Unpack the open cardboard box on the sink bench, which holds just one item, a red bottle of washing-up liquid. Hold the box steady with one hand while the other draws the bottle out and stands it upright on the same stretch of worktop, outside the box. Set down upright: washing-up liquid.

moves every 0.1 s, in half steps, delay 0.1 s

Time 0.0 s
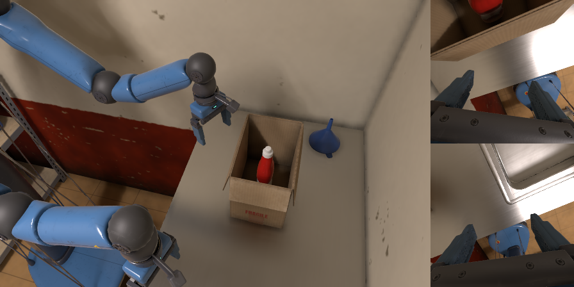C550 R466682306505600499451501413094e390648327 L494679410510599496427505431094e416650431

hold
R509494513498498496500 L504492498494496496500
R524486532495496492500 L513480493487490487500
R540478553491494485500 L521476492483486483500
R551472568487492481500 L523476494481486483500
R556470577488492479500 L525476494481486483500
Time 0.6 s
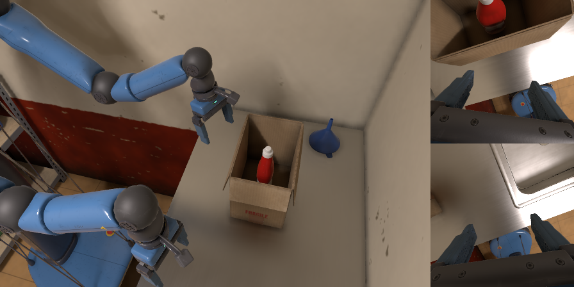C550 R474678316515599493455500411094e391648333 L498675408522597486435504424094e415652433

R560468579488490479488 L527478492483486483500
R562466579486490479500 L529480488483486483500
R562466577486490477490 L529480488481486483494
R560468577488490477500 L535476487483490485500
R560466579488492477489 L545470485489492489484
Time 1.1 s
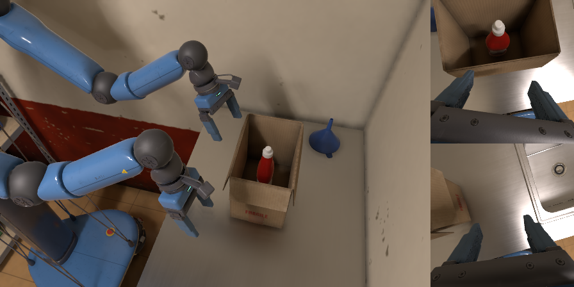C550 R491669338536592483463497407072e395644347 L507669405539588475445501416094e414653435

R560466581486492477500 L557466484494494494500
R562466581486490477489 L566466481498498498475
R560466579488490479500 L568468479
R558466577488490479494 L566470479500500500495
R551470568488492479500 L558474482
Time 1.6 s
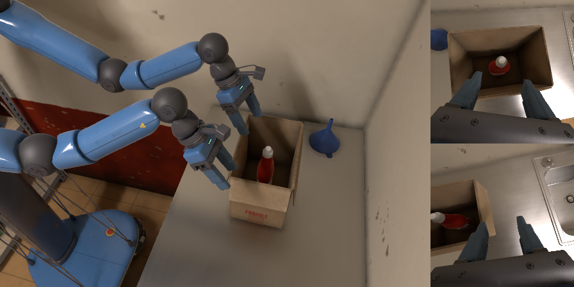C550 R508659361556579476470492405044e400635360 L525660400542587473447499415065e426636432

R540474555491492483500 L547478486
R525482534495494490500 L529486490
R509492513 L510494495
hold
hold
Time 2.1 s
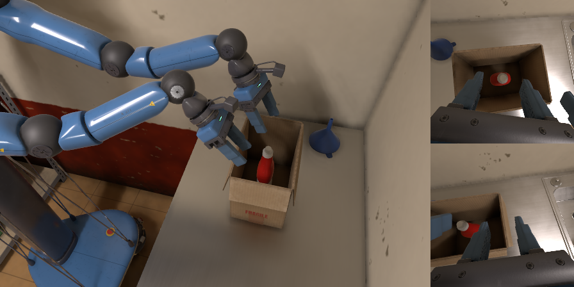C550 R514655369563573474473489404044e401629365 L532657398542587474447499415065e431626431

hold
hold
R500502502
R500512502e500512500 L498510500e500514500
R498526500e500528500 L498526500e500532500
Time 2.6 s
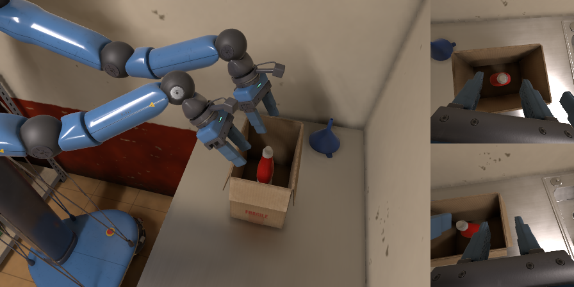C550 R514657369563573474473490404044e401631365 L532658398542587474447500415065e431627430

R498542498e500542500 L500542500e498542500
R500548498e498544500 L502548500e498546500
R500548500e500544500 L500548500e498546500
R500540500e500540500 L500540500e500542500
R500526502e502534500 L498526500e500534500
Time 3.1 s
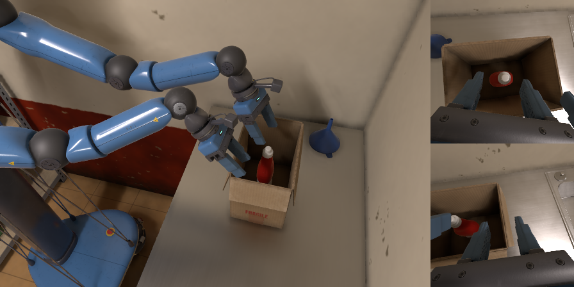C550 R514670369563573474473490404044e401643365 L532671398542587474447500415065e431639431

R498508500
L498498500
R498498500
L498502500
hold
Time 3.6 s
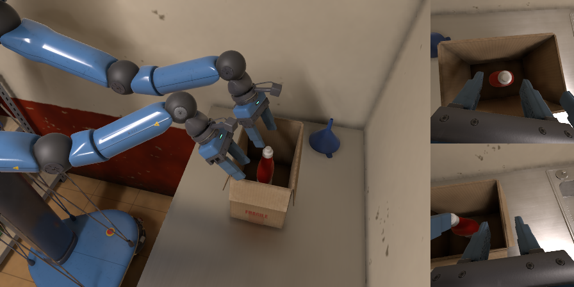C550 R514671369563573474473490404044e401645365 L531672398542587474447500415065e431641430

R500504498 L502504498
R505520492500500502500 L505518490
R507538487502502504497 L507534483
R511550487502502506500 L512548481
R513554491 L513550485
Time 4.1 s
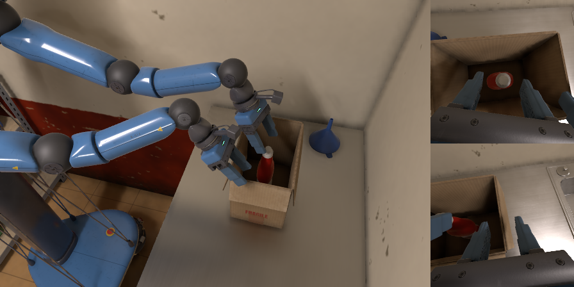C550 R516678367560575474473489404041e403642364 L533679395542587474447500415065e432639429

R513546493502500502495 L511544491
R508534497 L508532495
R504514500 L504514498
hold
hold
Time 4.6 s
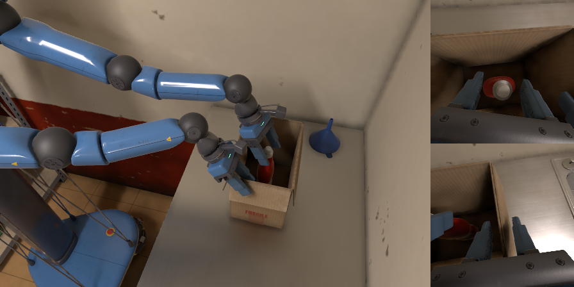C550 R518686366560576475473490404036e405637363 L535687393542587474447500415065e433635428

R498498500500500500474
hold
hold
hold
hold
R500500500500500500496
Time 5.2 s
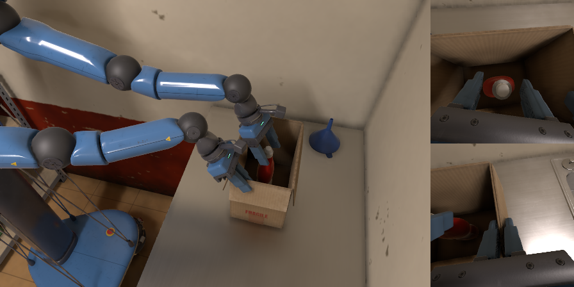C550 R518686366560576475473490404014e405638363 L535687393542587474447500415065e433635428

R500500500500500500505
L500500500
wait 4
L500500500500500500460
L500500500500500500460
L500500500500500500460
hold
L498500500500500500461
hold
L500500500
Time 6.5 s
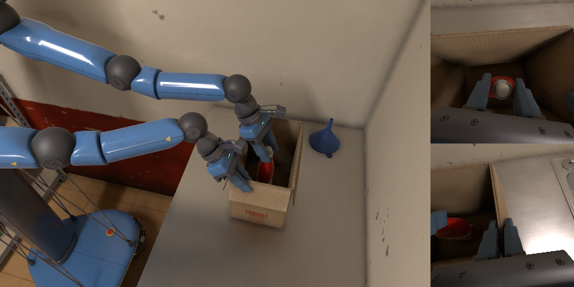C550 R518686366560576475473490404014e405638363 L535687393542587474447500415030e433636428

hold
L500494500
L500478500
L502456500500500498490
L500430502
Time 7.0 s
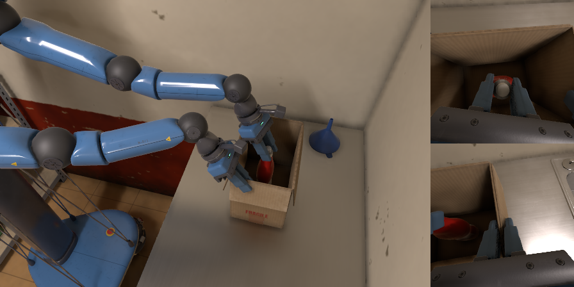C550 R518686366560576475473490404014e405638363 L535684393542587474447500415031e433635428

L498412504
L500402506
L501398508
L499400510
L499398514
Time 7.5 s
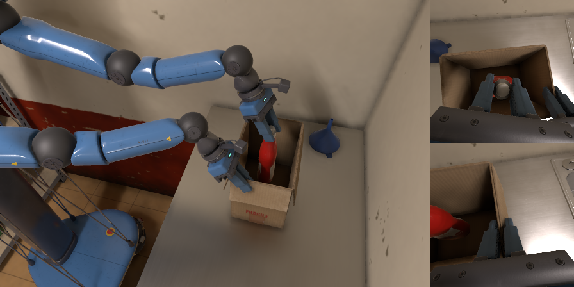C550 R518686366560576475473490404014e405638363 L535663394542587474447500415030e435630428

L500400520
L502402526
L501408534
L503414542
L502430546
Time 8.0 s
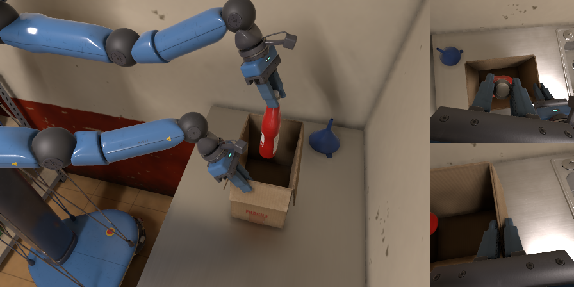C550 R518686366560576475473490404014e405638363 L536635402542587474447500415030e439612432

L501450542
L500472526
hold
hold
hold
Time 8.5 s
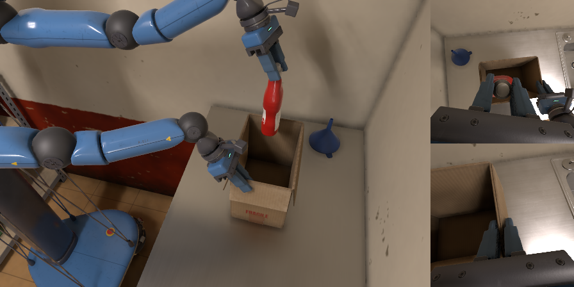C550 R518686366560576475473490404014e405638363 L537626409543587474447500415030e439608436

hold
hold
L498494500
hold
hold
L498494504
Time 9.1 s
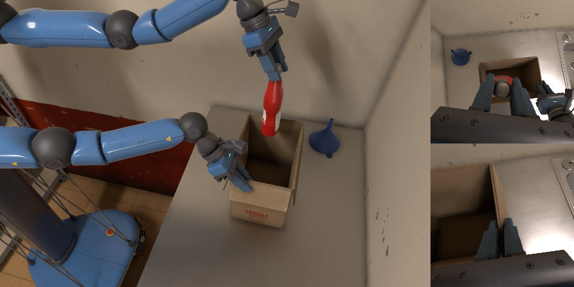C550 R518686366560576475473490404014e405638363 L537626409543587474447500415030e439607435

L500492528500498500500
L502490554500494500500
L506492577500492500500
L507498589500492500500
L507504597500490498500
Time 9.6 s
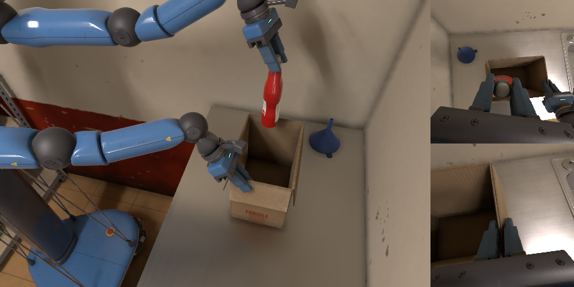C550 R518686366560576475473490404014e405638363 L538626422543587476451500413030e440608443

L507516595500488498500
L507538585500488500500
L507558571500490500500
L504576556500490500500
L502582546500490500500
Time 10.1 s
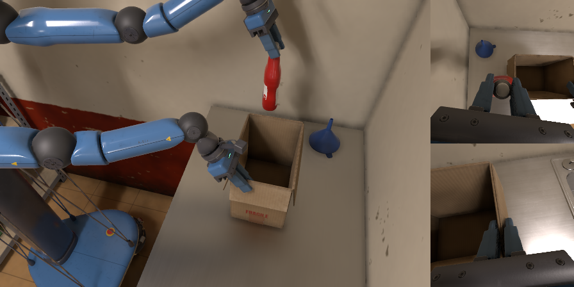C550 R518686366560576475473490404014e405638363 L541637446546586480460500408030e439618454

L501586538500492500500
L500588532500494500500
L498592526
L498592520
L499590510
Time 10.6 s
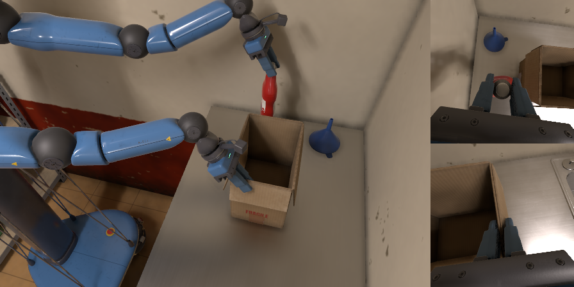C550 R518686366560576475473490404014e405638363 L542663455548586483466500406030e436633458

L498586504
L498576502
L498560502
L496542500
L496528500
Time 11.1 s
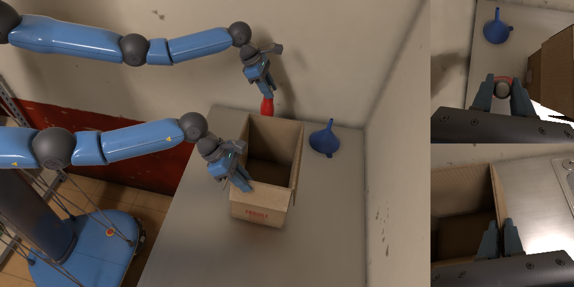C550 R518686366560576475473490404014e405638363 L542684456547586483466500406030e434637458

L498510500
hold
hold
R498500500500500500526 L498500500500500502528
hold
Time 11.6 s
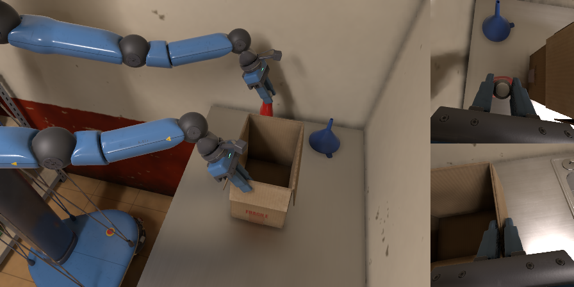C550 R518686366560576475473490404014e405638363 L542688456547586483466500406030e434638458

hold
hold
hold
hold
hold
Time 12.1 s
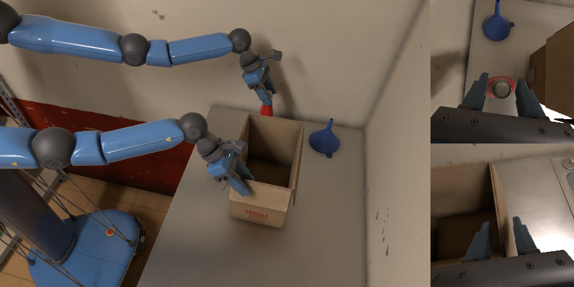C550 R518686366560576475473490404040e405638363 L542688456547587483466500406059e434637458

L500500500
R496486502500500500504 L496488502
R486466503 L486466505
R473448508500500500528 L473446510500500500518
R461434511 L461434513
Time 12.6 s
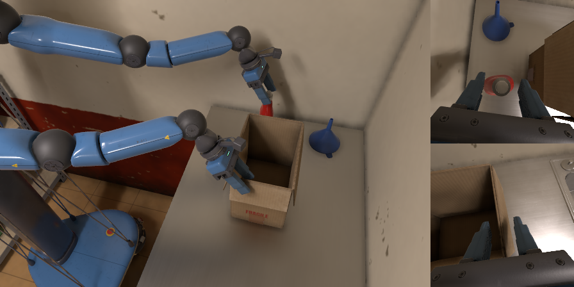C550 R516681366560576475473490404040e402644364 L540684457547587483466500406058e432642459

R453428512498500500540 L455430515500500500535
R449430514498500500539 L451430516
R449438514500500500526 L450436518500500500515
R453448512 L455448517
R467464509 L467466511
